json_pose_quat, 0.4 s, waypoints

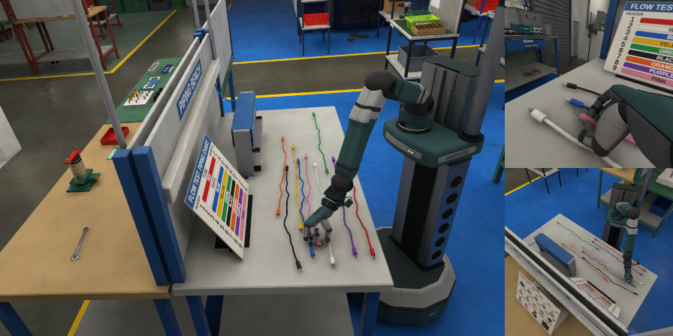R 647 256 1, 15 53 -84, 96 -27 0, 1, tips 17 36 106, 19 57 108, 7 45 63. Base. Camera 1118 1064 964, -25 -79 -55, -93 36 -9
{"arm": {"position": [0.647, 0.256, 0.001], "rotation": [0.173, -0.764, -0.579, -0.227], "gripper": 0.001, "thumb": [0.017, 0.036, 0.106], "index": [0.019, 0.057, 0.108], "middle": [0.007, 0.045, 0.063]}, "base": [0.000, 0.000, 0.000]}

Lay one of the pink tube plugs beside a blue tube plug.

{"arm": {"position": [0.647, 0.256, 0.000], "rotation": [0.174, -0.764, -0.579, -0.227], "gripper": 0.010, "thumb": [0.017, 0.028, 0.106], "index": [0.018, 0.067, 0.107], "middle": [0.006, 0.043, 0.073]}}
